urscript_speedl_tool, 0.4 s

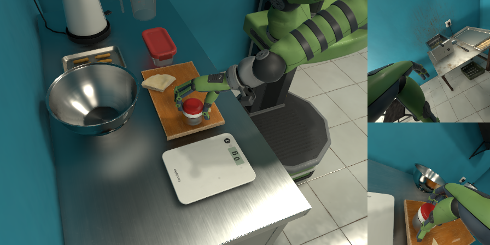R 38 643 584, -29 96 7, -93 -29 21, 67, tips 16 1 146, 23 83 144, 6 84 144. L 718 438 579, 0 100 0, -35 0 94, 118, tips 15 27 141, 23 -110 144, 6 -110 144. Camera 722, 0 77 64, 100 -1 0

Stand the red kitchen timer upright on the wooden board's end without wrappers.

speedl(in_tool([-0.001, -0.008, 0.020, -0.02, -0.03, -0.01]), a=5) # right
rq_move(143) # right
set_thumb([-0.004, 0.000, 0.000]) # right
set_index([0.000, 0.000, 0.000]) # right
set_middle([0.000, 0.000, 0.000]) # right
speedl(in_tool([0.000, 0.000, 0.000, 0.00, 0.00, 0.00]), a=5) # left
rq_move(0) # left
set_thumb([0.000, 0.000, 0.000]) # left
set_index([0.000, 0.000, 0.000]) # left
set_middle([0.000, 0.000, 0.000]) # left
